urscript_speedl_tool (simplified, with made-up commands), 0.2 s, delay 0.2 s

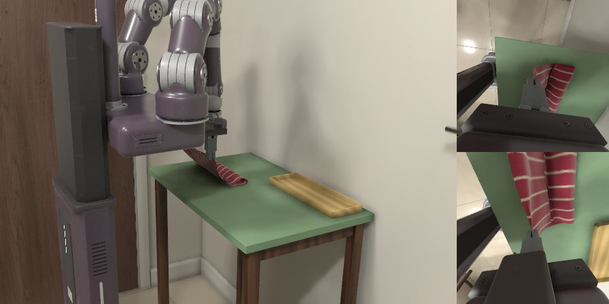R -50 487 1558, 0 100 1, 89 0 46, 2. L -149 485 1743, 0 100 1, 89 0 45, 2. Base. Camera 597, 1 29 96, 100 -2 0

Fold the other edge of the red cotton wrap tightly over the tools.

right: speedl(in_tool([0.003, 0.081, -0.040, 0.00, 0.00, 0.00]), a=5)
right: rq_move(254)
left: speedl(in_tool([-0.002, 0.090, -0.043, 0.00, 0.00, -0.01]), a=5)
left: rq_move(255)
set_base([0.000, 0.000, 0.00])
